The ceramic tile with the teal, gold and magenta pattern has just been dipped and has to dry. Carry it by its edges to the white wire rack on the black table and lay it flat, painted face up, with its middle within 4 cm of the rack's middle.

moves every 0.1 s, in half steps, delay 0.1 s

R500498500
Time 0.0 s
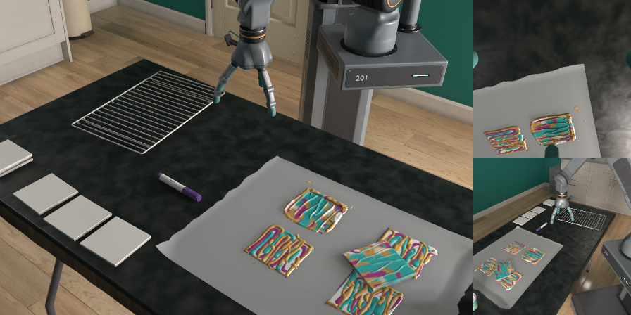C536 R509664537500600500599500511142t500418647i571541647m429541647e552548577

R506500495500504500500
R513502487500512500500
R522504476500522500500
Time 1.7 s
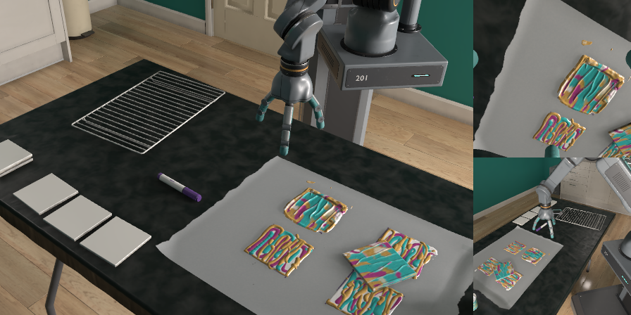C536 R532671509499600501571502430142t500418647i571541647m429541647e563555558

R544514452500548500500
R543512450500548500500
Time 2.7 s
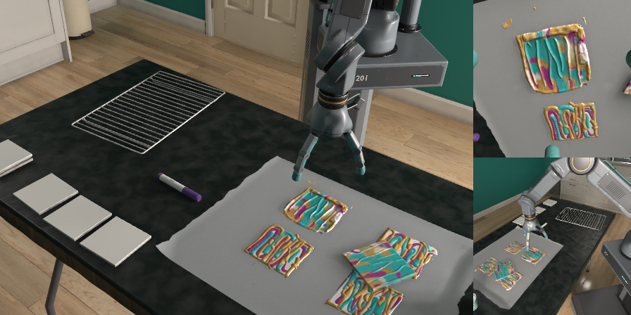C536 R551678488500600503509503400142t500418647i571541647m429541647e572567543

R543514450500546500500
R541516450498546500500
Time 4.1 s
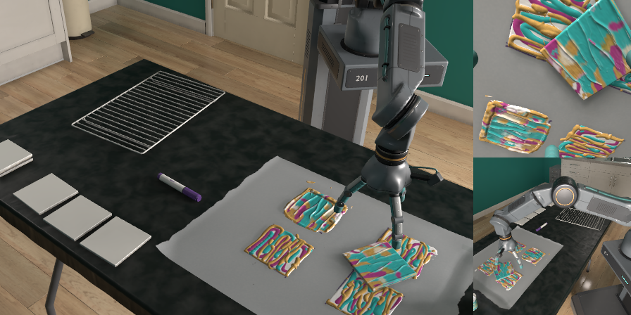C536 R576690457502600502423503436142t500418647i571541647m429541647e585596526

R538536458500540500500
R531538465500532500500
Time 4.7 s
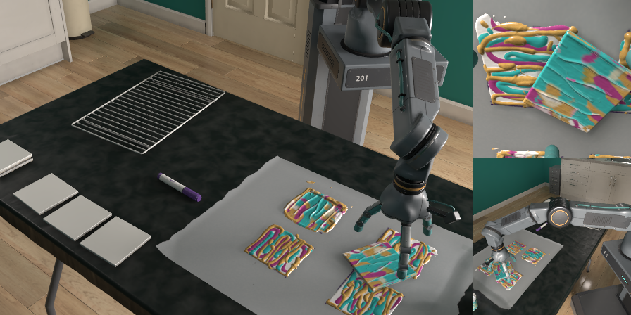C536 R583700449503600502409503459142t500418647i571541647m429541647e589612522

hold
hold
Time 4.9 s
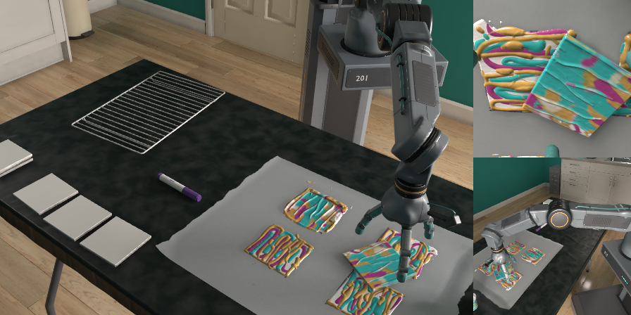C536 R584700448503600501408503460142t500418647i571541647m429541647e589613522

hold
hold
hold
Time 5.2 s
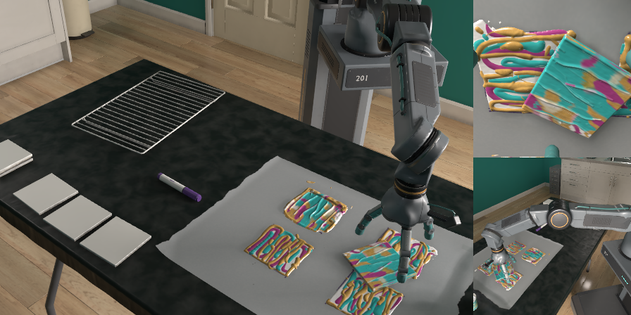C536 R583700448503600501408503460142t500418647i571541647m429541647e589613522

R498496502
R498494502
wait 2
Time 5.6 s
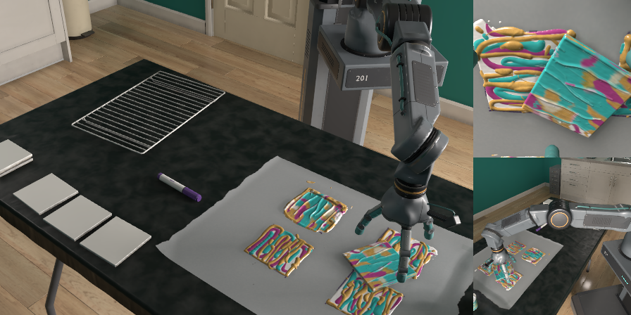C536 R583700448503600501408503460142t500418647i571541647m429541647e589613522

hold
R500508502
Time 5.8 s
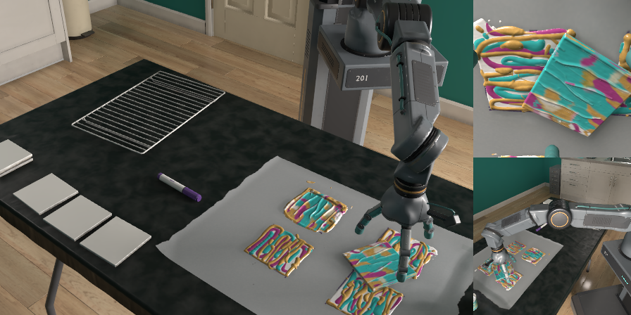C536 R583700448503600501408503460142t500418647i571541647m429541647e589612522

R498518500
R498524500
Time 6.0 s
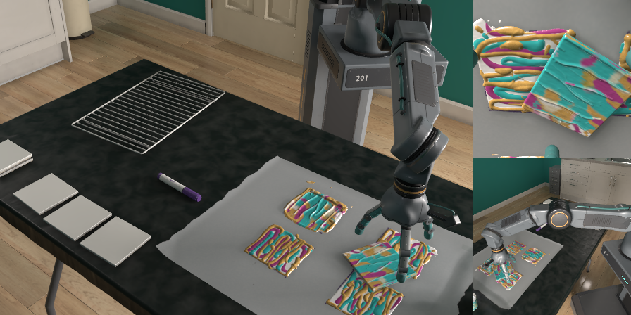C536 R583701448503600501408503460142t500418647i571541647m429541647e589614522

R498524500
R498520500
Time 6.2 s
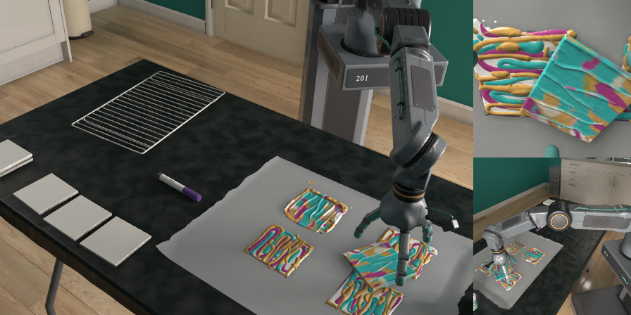C536 R583703448503600501408503460142t500418647i571541647m429541647e588616522

R498518500
R498512500
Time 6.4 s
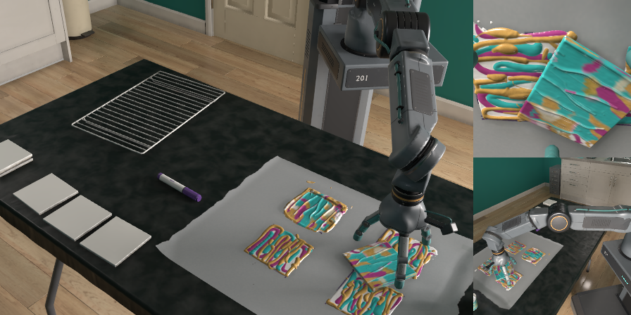C536 R583705448503600501408503460142t500418647i571541647m429541647e588618522

R500508500
R500504502
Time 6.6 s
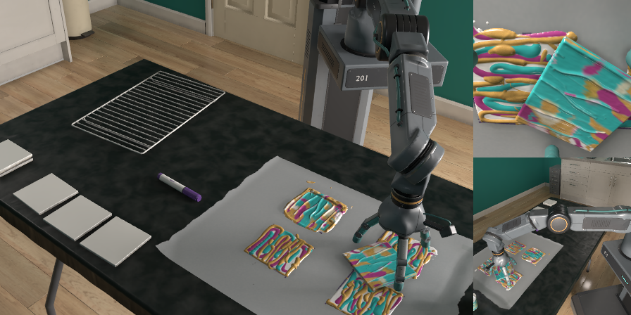C536 R583706448503600501408503460142t500418647i571541647m429541647e588619522

hold
hold
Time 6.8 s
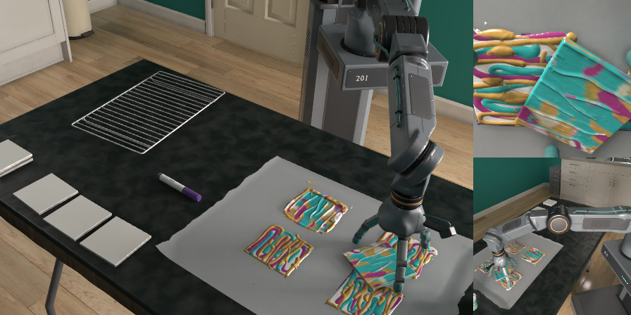C536 R583707448503600501408503460142t500418647i571541647m429541647e588619522

hold
Ri497499500m502499500
Ri486492505m514492505
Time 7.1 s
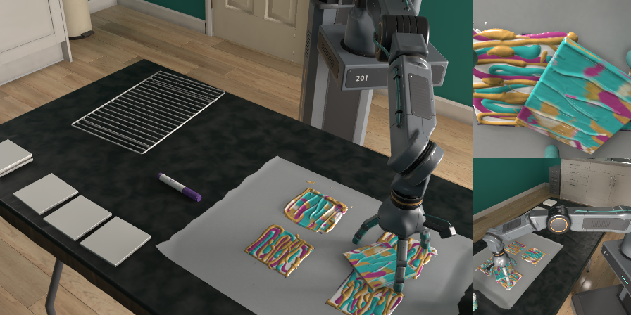C536 R583707448503600501408503460142t500418647i570541647m430541647e588619522

hold
Ri486492504m514492504
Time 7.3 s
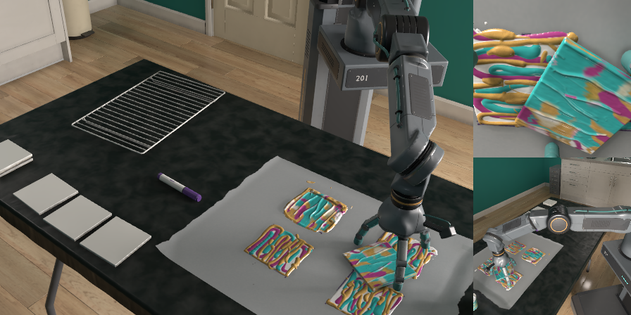C536 R583707448503600501408503460136t500418647i563536650m437536650e588619522

Ri486492503m514492503
Ri486492503m514492503
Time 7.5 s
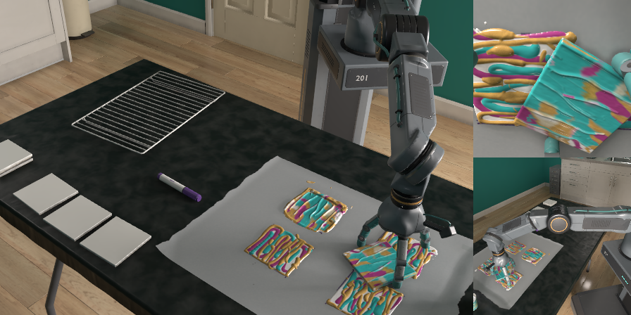C536 R583706448503600501408503460131t500418647i560534650m440534650e588619522

Ri485493502m515493502
Ri485495502m515495502
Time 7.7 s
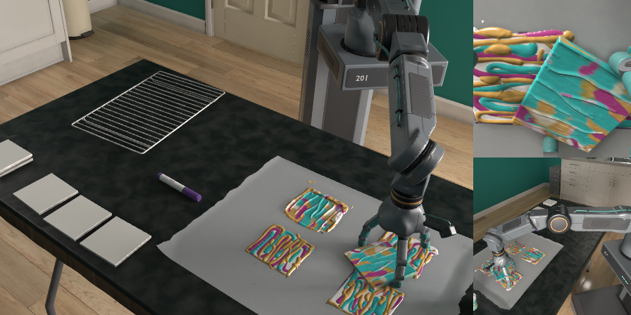C536 R583706448502600501408503460129t500418647i560532651m440531651e588618522

Ri485497502m515497502
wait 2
R500498502
R500494502
R500488502
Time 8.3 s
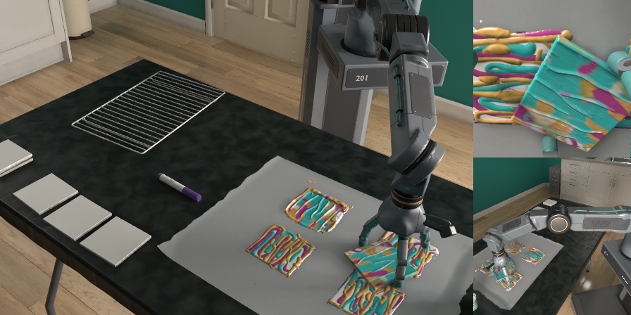C536 R583706448503600501408503460129t500418647i560531651m440531651e588618522

R500482502
R500472502
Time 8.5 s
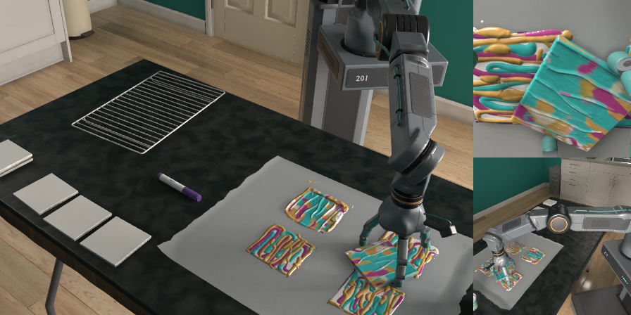C536 R583705448503600501408503460128t500418647i560531651m441531651e588618522

R498464502
R493454509500498500500
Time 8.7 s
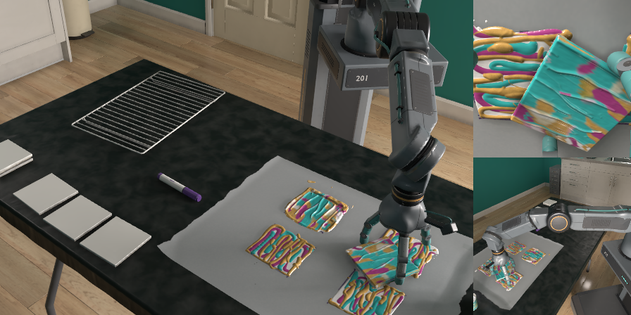C536 R583703448503600501408503460128t500418647i560531651m441531651e588616522

R486448517
R469446535
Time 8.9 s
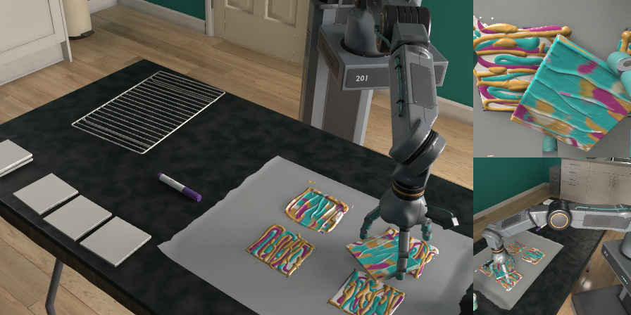C536 R582699449503600501409503459128t500418647i560531651m441531651e588611522

R451452557
R431460577
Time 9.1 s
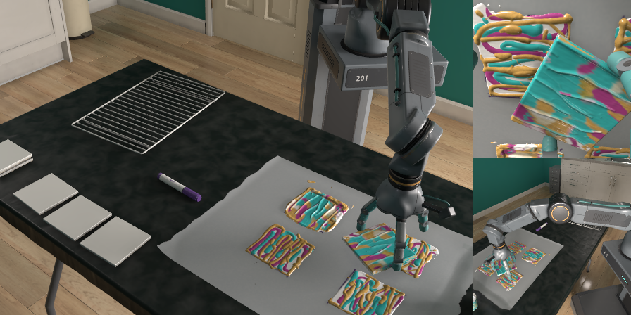C536 R579695453503600501409503459128t500418647i560531651m441531651e586602524

R416468592
R409476601
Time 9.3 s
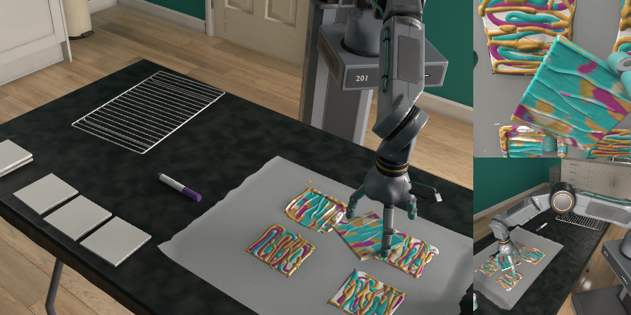C536 R572692460503600501409503459128t500418647i560531651m441531651e582592528

R408482605
R406486605
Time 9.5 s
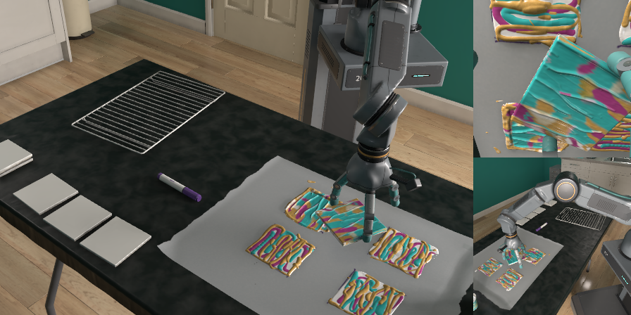C536 R564691469503600501409503459128t500418647i560531651m441531651e577584532

R406488605
R406490605
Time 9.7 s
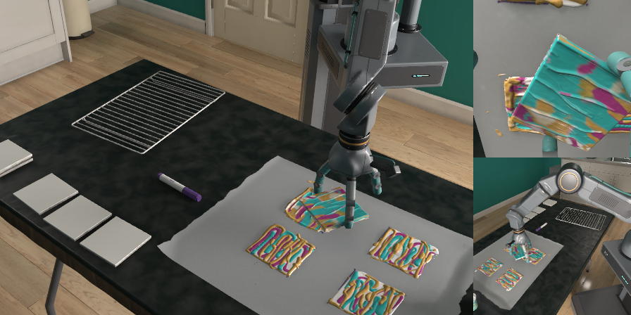C536 R556690477503600501409503459128t500418647i560531651m441531651e572578536

R406492605
R406492605
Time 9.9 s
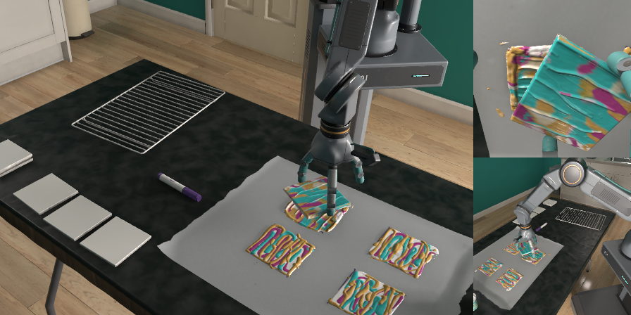C536 R548690486503600501409503459128t500418647i560531651m441531651e567574540

R408494605
R408494605
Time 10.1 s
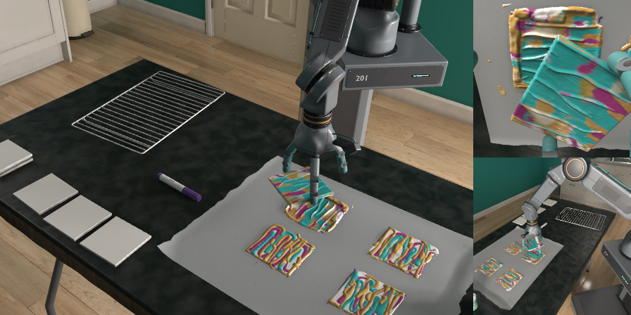C536 R540689495503600501409503459128t500418647i560531651m441531651e562570545

R406496605
R406496605
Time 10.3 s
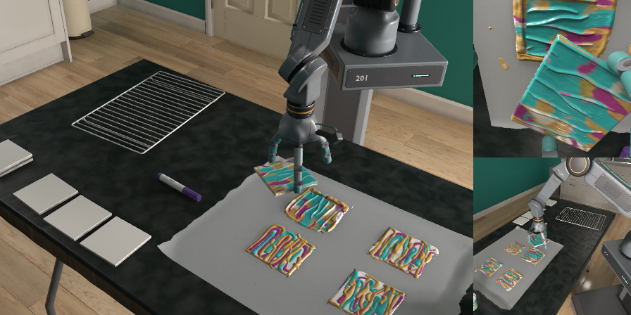C536 R532689504503600501409503459128t500418647i560531651m441531651e557568549

R405496603
R407496603
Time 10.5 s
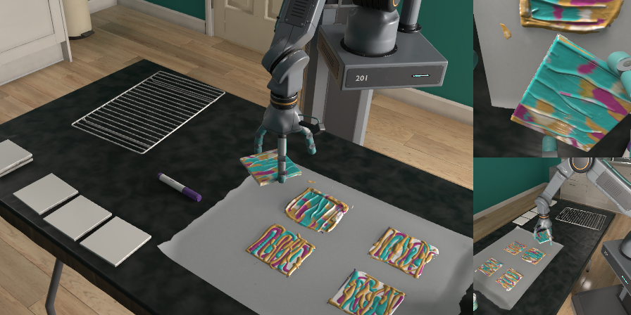C536 R524689513503600501409503459128t500418647i560531651m441531651e551566554

R407496603
R405496603
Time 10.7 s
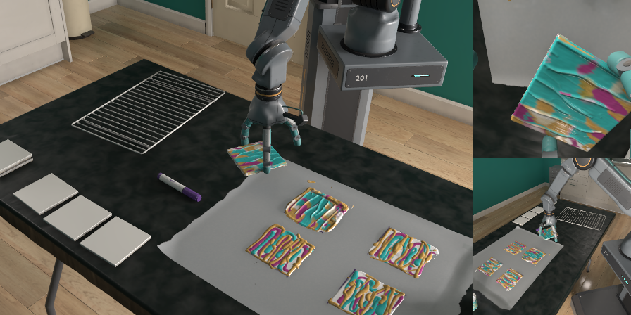C536 R516689522503600501409503459128t500418647i560531651m441531651e546565559

R406498605
R408498605
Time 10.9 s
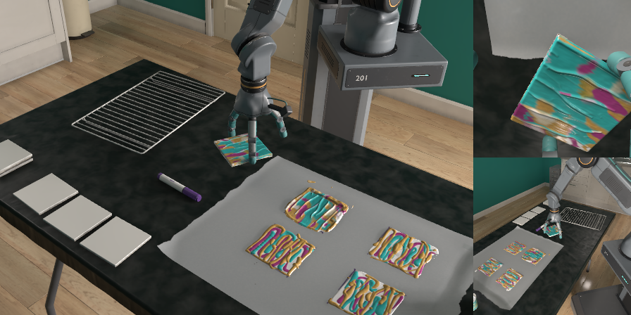C536 R508689531503600501409503459128t500418647i560531651m441531651e541565564

R408498605
R407498603
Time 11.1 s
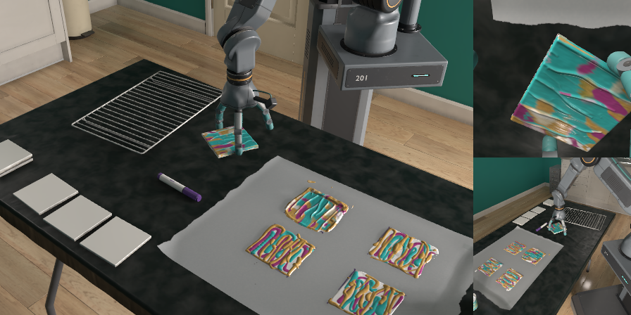C536 R500689539503600501409503459128t500418647i560531651m441531651e536565570

R405500603
R405500603
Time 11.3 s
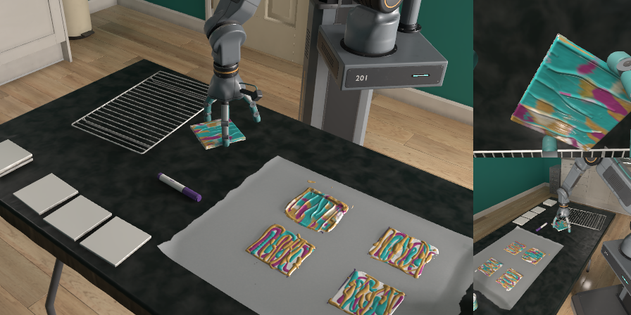C536 R492689548503600501409504459128t500418647i560531651m441531651e532565575

R407500603
R407502603
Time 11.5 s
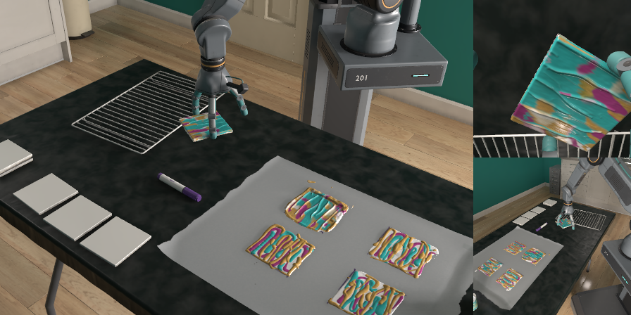C536 R484689557503600501409504459128t500418647i560531651m441531651e527567581

R407502603
R407504603
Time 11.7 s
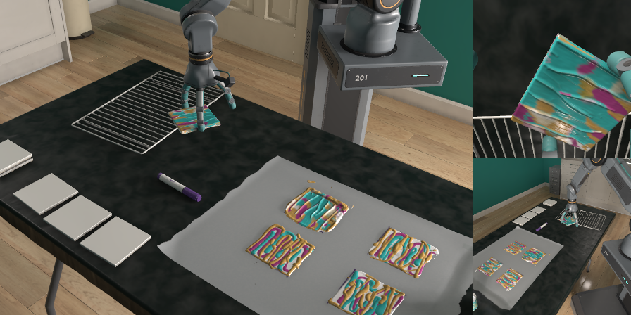C536 R476690566504600501409504459128t500418647i560531651m441531651e523569587

R407504603
R407508603
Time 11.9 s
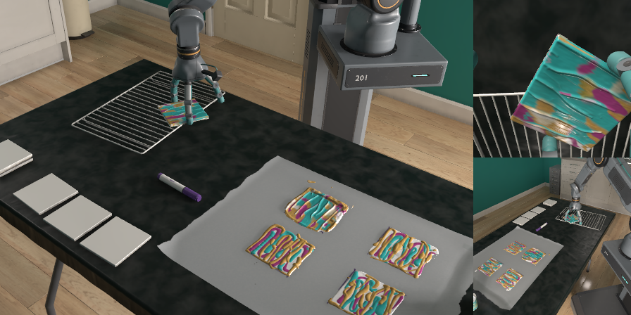C536 R468690575503600501409504459128t500418647i560531651m441531651e518572592

R407510601
R415514595
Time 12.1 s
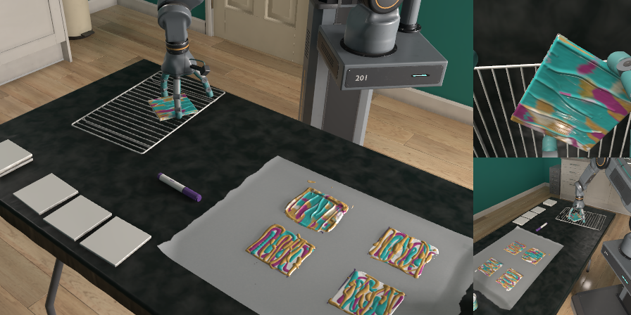C536 R460691583504600501409504459128t500418647i560531651m441531651e514576598

R424518586
R438524570
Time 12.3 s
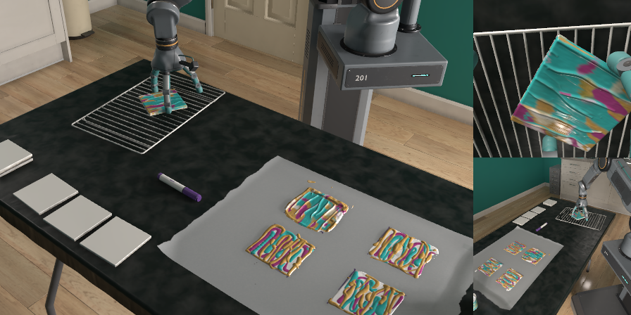C536 R453693591504600501409504459128t500418647i560531651m441531651e511580602

R451530555
R469532535
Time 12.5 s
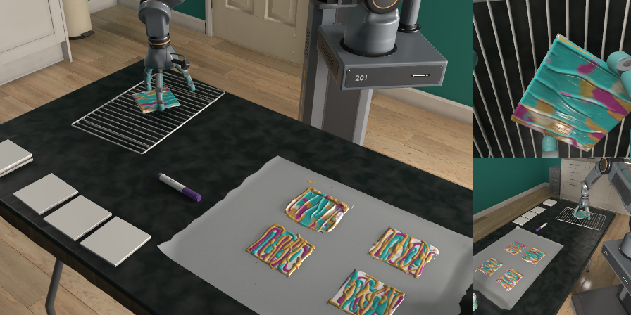C536 R448695597504600501409504459128t500418647i560531651m441531651e508585605

R484530520
R495518509
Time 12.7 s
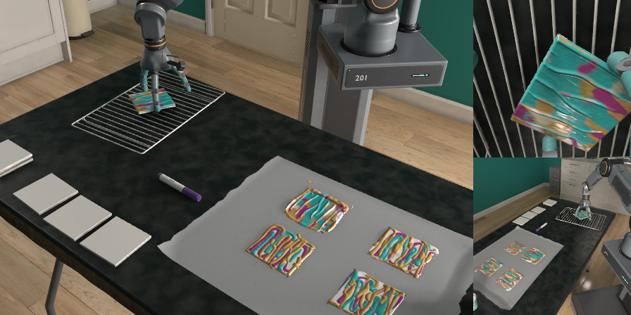C536 R446698599504600501409504459128t500418647i560531651m441531651e507588607

R498508502
hold
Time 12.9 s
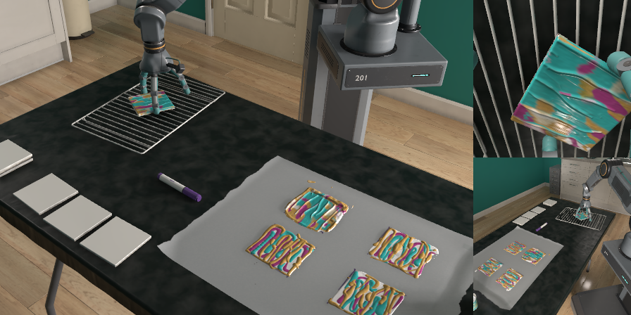C536 R446700599503600501409504459128t500418647i560531651m441531651e506589607

hold
hold
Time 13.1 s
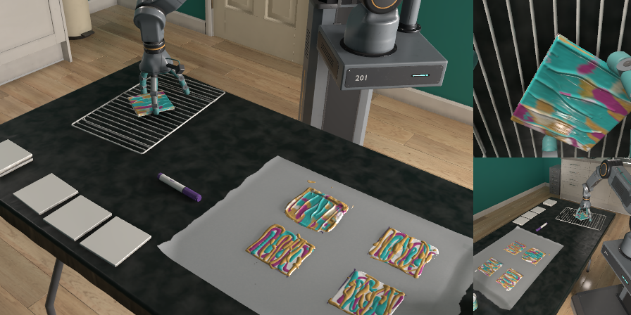C536 R446700599503600501409503459128t500418647i560531651m441531651e506590607

hold
hold
R504496498
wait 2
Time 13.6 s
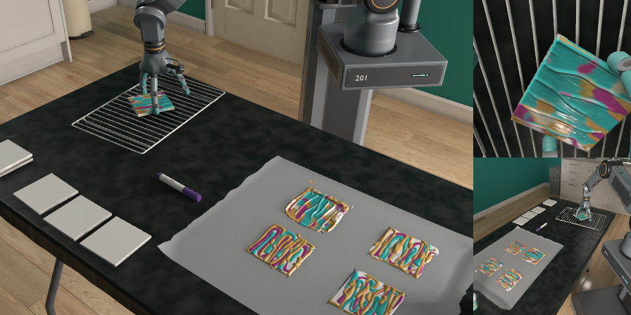C536 R446700599503600501409503459128t500418647i560531651m441531651e506589607

hold
R502498498
R502502498
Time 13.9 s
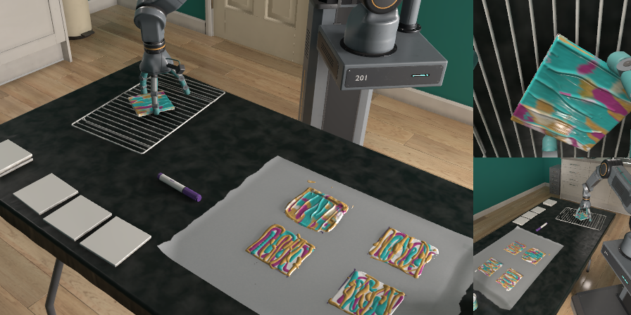C536 R446700599503600501409503459128t500418647i560531651m441531651e506589607

R502504498
R502508500
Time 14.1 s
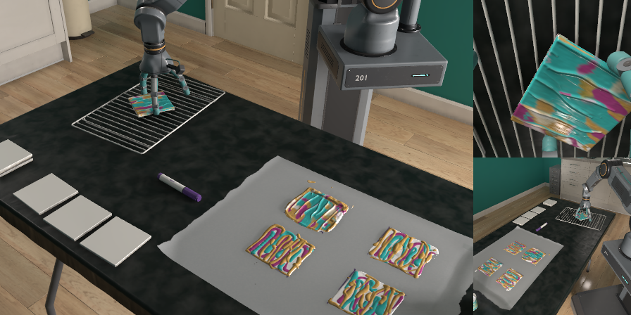C536 R446700599503600501409503459128t500418647i560531651m441531651e506590607

R502508500
R502508500
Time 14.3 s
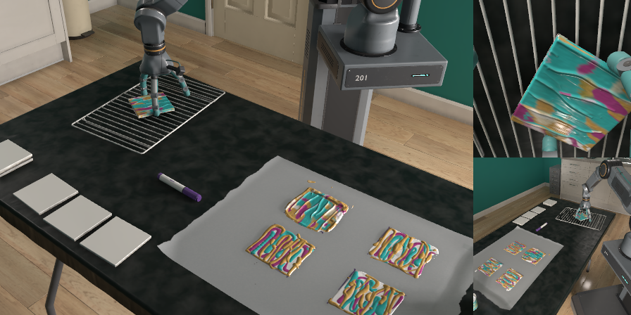C536 R446701599503600501409503459128t500418647i560531651m441531651e506590607

R502508500
R502496500
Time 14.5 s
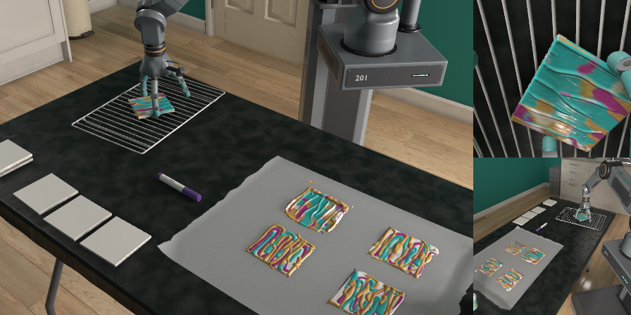C536 R446702599503600501409503459128t500418647i560531651m441531651e506591607

hold
Ri488498502
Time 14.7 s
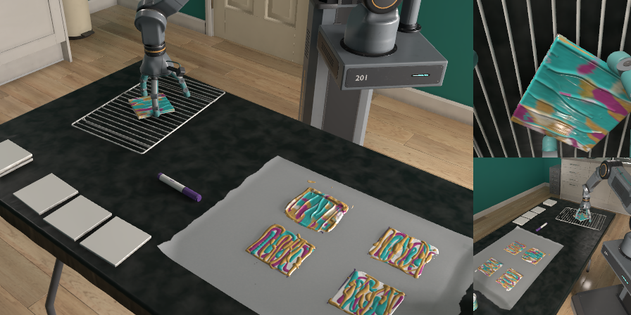C536 R446702599503600501409503459128t500418647i560531651m441531651e506590607

hold
hold
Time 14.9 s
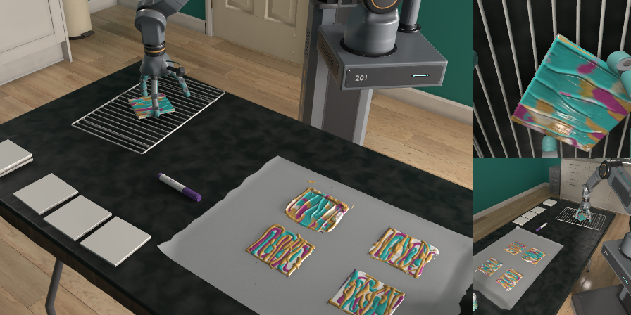C536 R446702599503600501409503459129t500418647i560531651m441531651e506590607

hold
Ri501501501m498501501
Ri496498502m503498502
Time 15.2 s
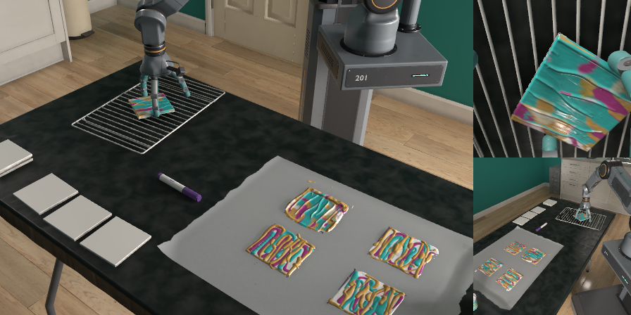C536 R446701599503600501409503459129t500418647i561532651m441531651e506590607

Ri495497503m505497503
hold
